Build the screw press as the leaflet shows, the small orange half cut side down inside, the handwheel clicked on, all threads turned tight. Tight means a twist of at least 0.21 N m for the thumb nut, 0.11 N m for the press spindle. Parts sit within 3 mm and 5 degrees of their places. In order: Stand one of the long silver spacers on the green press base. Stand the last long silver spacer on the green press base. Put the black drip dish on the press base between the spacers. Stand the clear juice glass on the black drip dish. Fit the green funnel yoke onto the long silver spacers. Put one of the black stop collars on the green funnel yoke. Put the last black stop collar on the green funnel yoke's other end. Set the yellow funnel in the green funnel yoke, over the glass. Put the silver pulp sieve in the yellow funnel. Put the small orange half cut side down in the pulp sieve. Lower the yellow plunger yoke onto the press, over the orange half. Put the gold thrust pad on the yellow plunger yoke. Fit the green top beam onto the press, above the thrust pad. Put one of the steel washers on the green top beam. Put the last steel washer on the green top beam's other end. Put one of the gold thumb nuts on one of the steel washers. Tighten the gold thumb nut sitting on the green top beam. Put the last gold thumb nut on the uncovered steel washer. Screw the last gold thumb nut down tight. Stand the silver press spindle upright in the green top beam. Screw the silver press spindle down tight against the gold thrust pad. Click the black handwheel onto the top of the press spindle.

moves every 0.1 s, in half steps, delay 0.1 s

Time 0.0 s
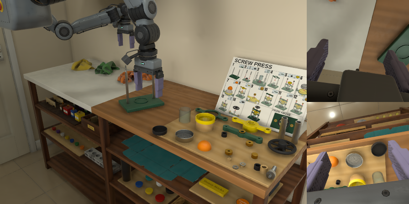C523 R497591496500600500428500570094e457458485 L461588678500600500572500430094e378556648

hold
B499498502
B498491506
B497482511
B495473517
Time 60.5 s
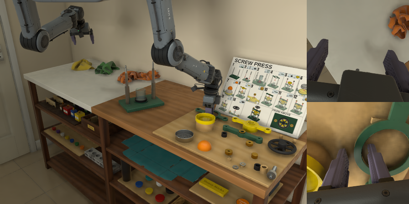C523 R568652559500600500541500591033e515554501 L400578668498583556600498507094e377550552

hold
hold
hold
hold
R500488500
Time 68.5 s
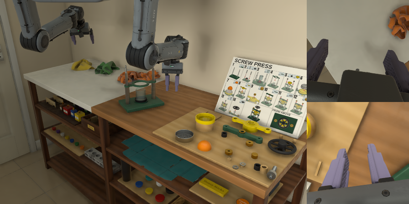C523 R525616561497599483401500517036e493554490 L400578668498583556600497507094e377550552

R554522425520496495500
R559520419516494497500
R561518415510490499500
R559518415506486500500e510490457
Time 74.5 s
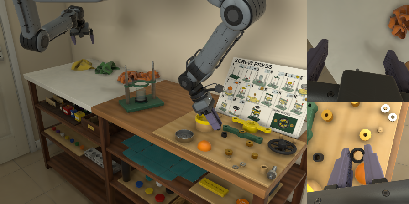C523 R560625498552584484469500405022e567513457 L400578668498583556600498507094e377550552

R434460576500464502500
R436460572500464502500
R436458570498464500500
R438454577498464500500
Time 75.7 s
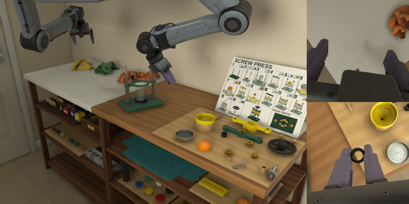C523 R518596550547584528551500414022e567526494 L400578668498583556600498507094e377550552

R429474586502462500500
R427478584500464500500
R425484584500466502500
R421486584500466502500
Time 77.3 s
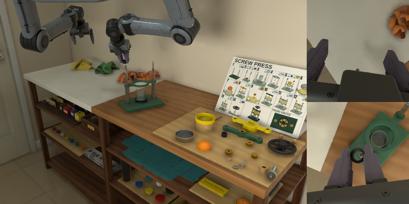C523 R465590606513584553597500476022e533540532 L400578668498583556600498507094e377550552

R502510500
R506520502500500498500
R506522500
R502520500
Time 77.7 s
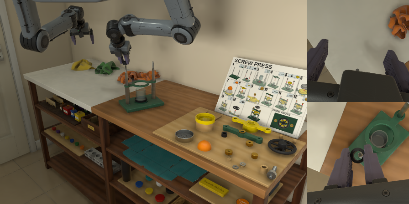C523 R466593606514584553597499476022e535538534 L400578668498583556600497507094e377550552

R500530500
R500540500
R500538500
R500532500
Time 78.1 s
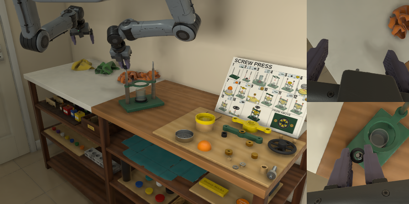C523 R466600606514584553597499476022e535536537 L400578668498583556600498507094e377550552

R500526500
R500526500
R500538500
R498552498
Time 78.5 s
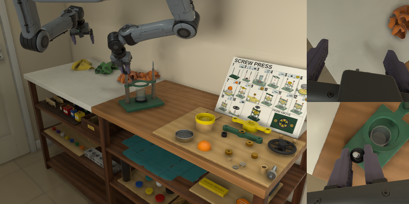C523 R466607606514584553597499476022e535534540 L400578668498583556600498507094e377550552

R498558498
R500554500e484504505
R500542500e488506499
R500526498e492502502
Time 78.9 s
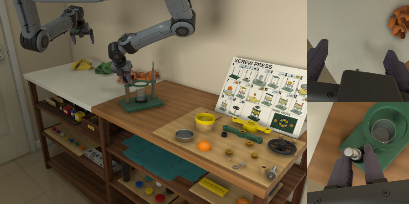C523 R466619606514584553597499476022e531534542 L400578668498583556600498507094e377550552

R500510500
hold
hold
R500500498498500500514
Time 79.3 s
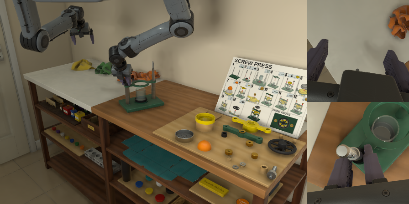C523 R466621606514584553597499476022e531534542 L400578668498583556600497507094e377550552

hold
R500500500
hold
hold
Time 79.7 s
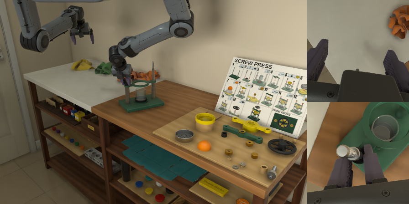C523 R466621606514584552597499476031e531535542 L400578668498583556600497507094e377550552

hold
hold
hold
R500484500
R500468496
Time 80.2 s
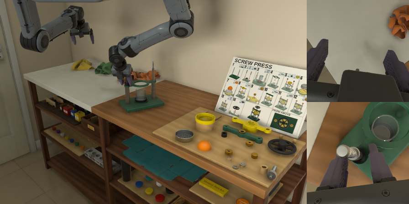C523 R466619606514584552597499476036e531534542 L400578668498583556600498507094e377550552

R495462480
R490464457
R496470430500506500500
R509474410500512500504
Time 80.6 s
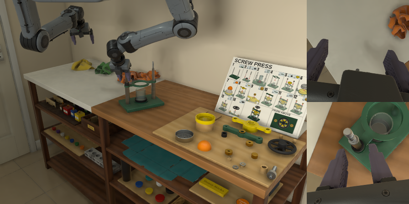C523 R465611597514584552597499474036e536535538 L400578668498583556600497507094e377550552

R530484404500516500500
R549492409500516500500
R567500418500518500500
R578506426500518498500
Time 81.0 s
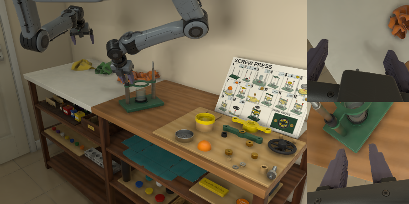C523 R474609577520584550593500463040e547532532 L400578668498583556600497507094e377550552

R584510435500518498500
R589512443500520500500
R593514445500520500500
R593516447500520500500
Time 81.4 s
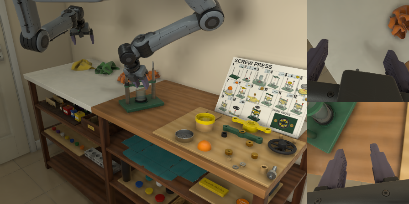C523 R494611564527584547586500450040e559523530 L400578668498583556600497507094e377550552

R593516451500520500500
R595518451500520500500
R597518451500520500500
R597518455498520500500
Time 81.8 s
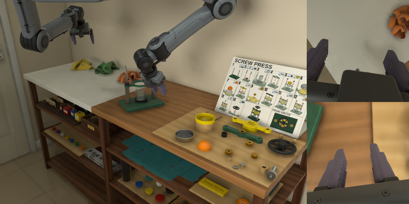C523 R515615553534584543578501437040e567512531 L400578668498583556600497507094e377550552

R597520455498520500500e533466478
R597520453500520498500e529468480
R597518455500518498500
R595520457500518500500e530476460
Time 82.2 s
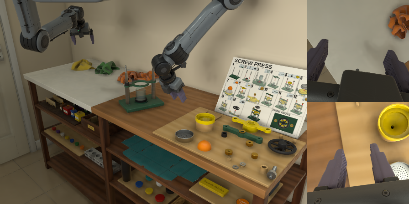C523 R536619543540584537568500426040e573505527 L400578668498583556600497507094e377550552

R595520455500518500500e534484436
R595522451500518500500e533488418
R593522455500516500500e527490411
R593524453500514500500e521492413
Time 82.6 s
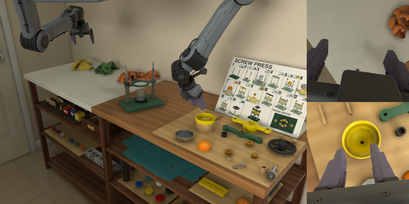C523 R557624533545584531557500418040e580502510 L400578668498583556600497507094e377550552

R591530453500512500500e512496423
R587538455500508500500e504504436
R570550462500504500500e493522454
R552560469e486536471
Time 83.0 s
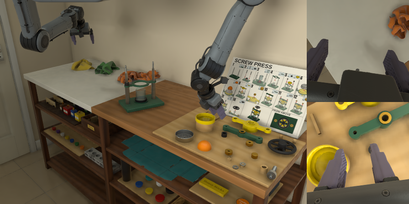C523 R576633524547584528551500414040e581504496 L400578668498583556600497507094e377550552

R527554484e482538491
R510538495
R502520500
hold
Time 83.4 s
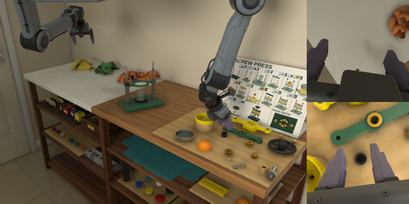C523 R580642521547584528551500414040e578510495 L400578668498583556600498507094e377550552

R500500498
hold
R500502500
R500518500
R498532498
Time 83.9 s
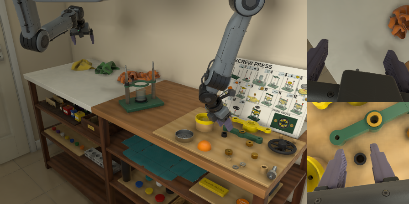C523 R580643521547584528551500414040e577511496 L400578668498583556600497507094e377550552

R496536498
R500532500
R500520500
hold
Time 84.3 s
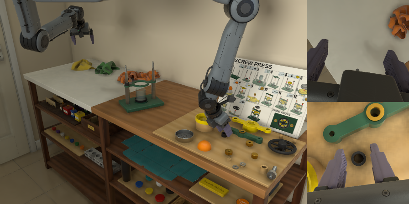C523 R580650521547584528551500414040e574517497 L400578668498583556600498507094e377550552

hold
R500500500500500500460
hold
hold
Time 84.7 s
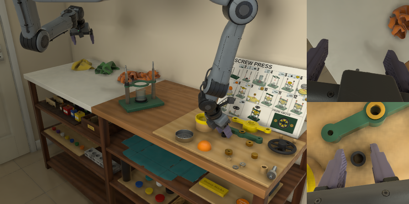C523 R580650521547584528551500414038e574517497 L400578668498583556600498507094e377550552

hold
hold
hold
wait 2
R500488500
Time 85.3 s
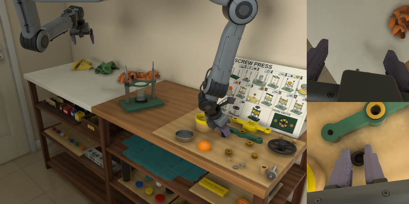C523 R580650521547584528551500414022e574517497 L400578668498583556600497507094e377550552

R500472502
R498450508500494500500
R491432518500486500500
R478422535500478500500
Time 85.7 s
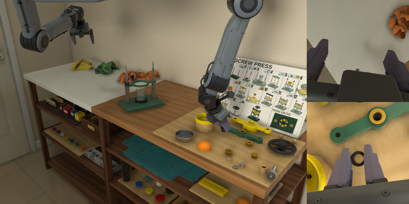C523 R578640523545584530556500417022e579509495 L400578668498583556600497507094e377550552

R465422556502472500500
R454430573502470500500e517462489
R447440583500470500500
R441448585500468500500
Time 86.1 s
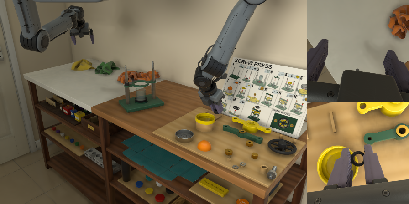C523 R569624537538584539572500431022e583499493 L400578668498583556600497507094e377550552

R439452587502468500500
R437454585500466500500
R435454584500466500500
R433452580500466500500
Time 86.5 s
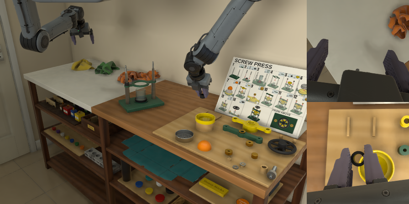C523 R555614556527584547587500451022e584497496 L400578668498583556600497507094e377550552

R431450578500466500500
R430450576500466502500
R430450576500466502500e500488538
R430448576500466500500
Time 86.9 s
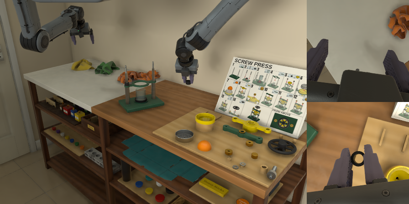C523 R539603573513584553597500476022e584495503 L400578668498583556600498507094e377550552

R430450576500466500500
R430454574500466500500
R430458576500468502500
R429464580500470502500
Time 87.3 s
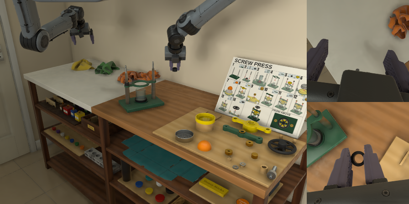C523 R524592590499584555600500501022e582495514 L400578668498583556600498507094e377550552

R431470584500470500500e473500583
R433478588500472500500
R437488591500476500500
R443498589500482500500
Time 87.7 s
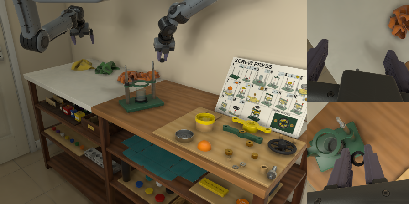C523 R509588609488584553598500522022e575496532 L400578668498583556600498507094e377550552

R449506583500488500500
R464510564
R478510541
R491506518
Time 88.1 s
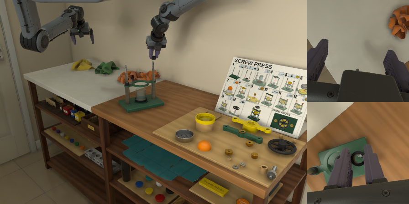C523 R501590623485584552596500527022e566498544 L400578668498583556600498507094e377550552

R498502506
hold
hold
R500510498
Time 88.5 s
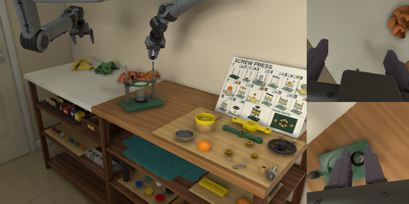C523 R500590624485584553596500527022e565499545 L400578668498583556600498507094e377550552

R502518498
R500520498
R500522500
R500532500
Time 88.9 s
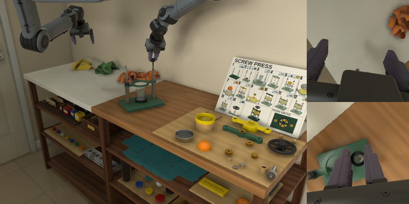C523 R500594624485584553596500527022e564501545 L400578668498583556600497507094e377550552

R500542500
R500540500
R500530500
R502524498
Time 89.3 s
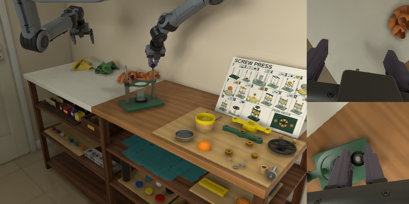C523 R500602624485584553596500527022e562505545 L400578668498583556600498507094e377550552

R500526498
R500538500
R500552502
R500558500
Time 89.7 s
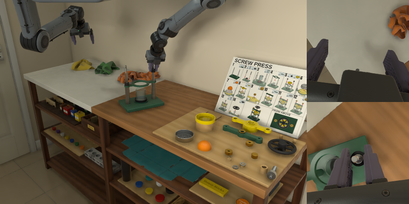C523 R500611624485584552596500527022e559509545 L400578668498583556600498507094e377550552

R500554500e473522508
R500540498e480516507
R500524500
R500512498
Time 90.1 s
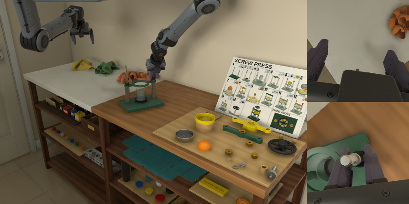C523 R500620624485584553596500527022e554513546 L400578668498583556600498507094e377550552

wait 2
R500500500500500500513
hold
R500498500
hold
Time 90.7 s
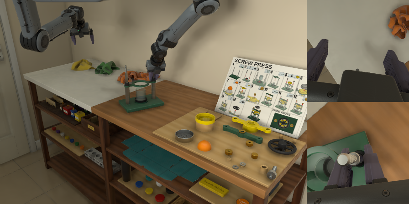C523 R500620624485584553596500527022e554513546 L400578668498583556600497507094e377550552

hold
hold
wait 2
R500486500
R500466500
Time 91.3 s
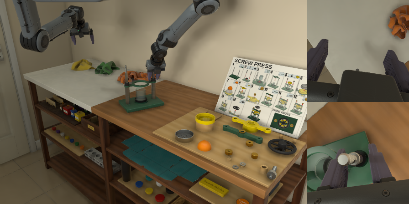C523 R500620624485584553596500527035e555513546 L400578668498583556600497507094e377550552

R500440500
R500422500
R500410494
R505412482498500500500
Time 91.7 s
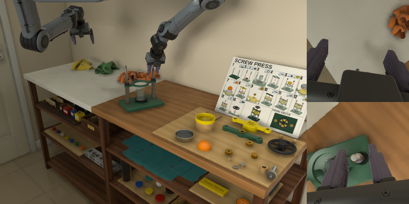C523 R500605624485584553596500527035e562505545 L400578668498583556600497507094e377550552

R522438459492502498500
R542470434484506495540
R555496417478510495540
R563512409474512495540
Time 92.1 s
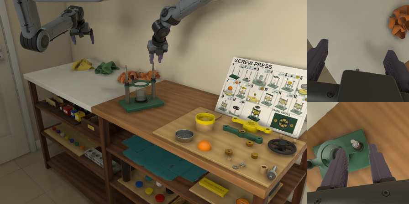C523 R507594613489588547597500524035e571498538 L400578668498583556600497507094e377550552

R567522408470514494540e526482469
R567528408468514496540e522484473
R567532410468514496540e520488473
R565534408468514496527
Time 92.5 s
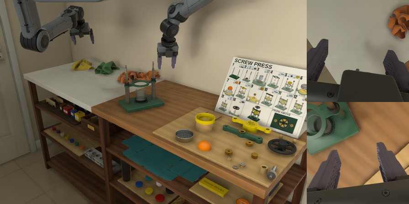C523 R521599593496596528599500514074e576495531 L400578668498583556600497507094e377550552

R563536409470514496500
R563540411472512496500
R563542413476510499500
R561544417480508499500
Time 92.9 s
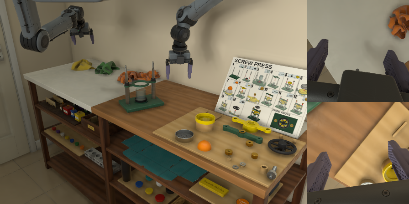C523 R535607573500600507600500505094e579495524 L400578668498583556600497507094e377550552

R559548419488504499500
R554552425
R554556425
R552558427
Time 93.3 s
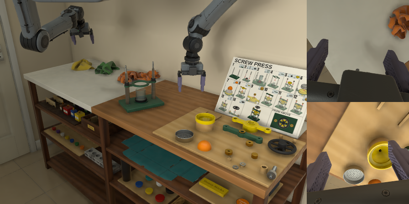C523 R548618556500600499600500502094e582496513 L400578668498583556600497507094e377550552

R550560433
R543558440
R530544458
R520530473
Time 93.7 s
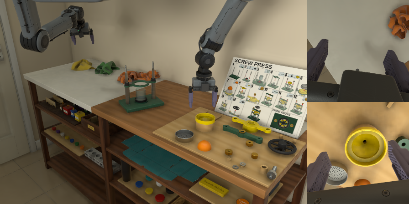C523 R558631542500600499600500502094e582499507 L400578668498583556600497507094e377550552

R509516488
hold
hold
hold
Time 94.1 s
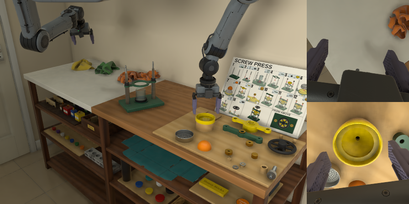C523 R560634539500600500600500502094e582500506 L400578668498583556600497507094e377550552

R500510502
R500522502e493512516
R500528502e491516520
R502528502
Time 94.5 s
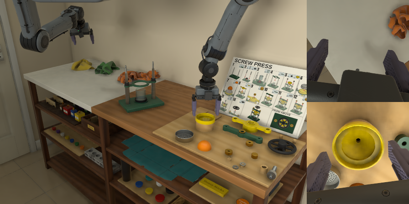C523 R560637540500600500600500502094e581502509 L400578668498583556600498507094e377550552

R500526498
R498522498
R500514500
hold
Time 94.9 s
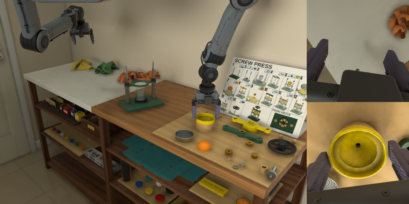C523 R560642540500600500600500502094e579505511 L400578668498583556600498507094e377550552

hold
R500498500500500500460
R500500500500500500460
R500500500500500500460
R500500500
R500500500500500500460
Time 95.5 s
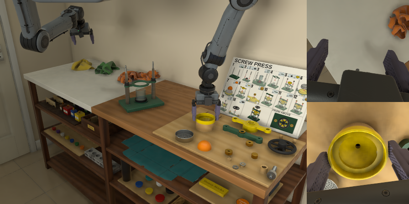C523 R560642540500600500600500502088e579505511 L400578668498583556600497507094e377550552

R500500500500500500490
R500500500500500500490
R500500500500500500490
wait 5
R500480500
R500458502
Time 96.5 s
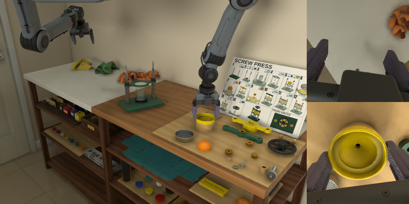C523 R560641540500600500600500502088e580504510 L400578668498583556600498507094e377550552

R493436510
R479422519
R462422534500504500500
R447432547500506500500
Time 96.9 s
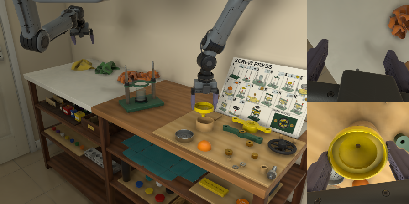C523 R556625544500600500600500500088e583496506 L400578668498583556600497507094e377550552

R433446558500506500500
R426458562498508500500e487504557
R422466564498510500500
R422470564500510500500
